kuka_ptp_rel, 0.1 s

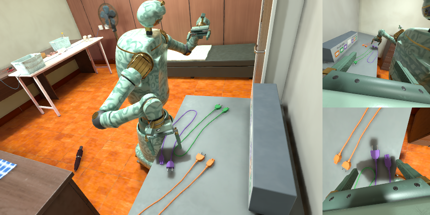R joints -38 43 63 135 99 -124 118, 256 -546 867, 19 -24 -95, -96 -23 -13, 110. L joints 46 44 -6 128 -80 89 -58, 367 129 1120, -14 -97 -19, -99 15 0, 110. Torso joints 240. Base. Camera 456 -1057 1465, -28 77 -57, 96 21 -18

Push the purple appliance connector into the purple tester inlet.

R: PTP_REL {A1 -0.30, A2 0.10, A3 -0.11, A4 -0.14, A5 0.66, A6 -2.07, A7 1.17}
L: PTP_REL {A1 -0.03, A2 -0.01, A3 -0.05, A4 -0.06, A5 -0.02, A6 0.01, A7 -0.08}
